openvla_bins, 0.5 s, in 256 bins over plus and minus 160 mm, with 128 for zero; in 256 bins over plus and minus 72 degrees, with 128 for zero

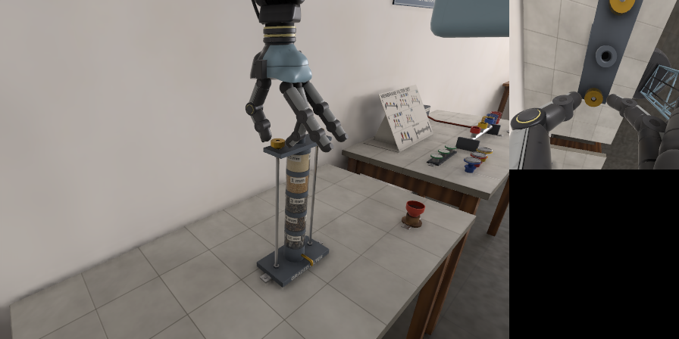R 50 -74 604, 2 91 42, 78 24 -57, 39, tips 0 -32 176, 30 125 157, 0 30 178, -30 123 159. Base. Camera 568, -2 -91 -42

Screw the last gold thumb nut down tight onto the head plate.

128 134 131 126 55 94 64 128 128 128 128 128 128 128 128 128 128 128 128 128 128 128
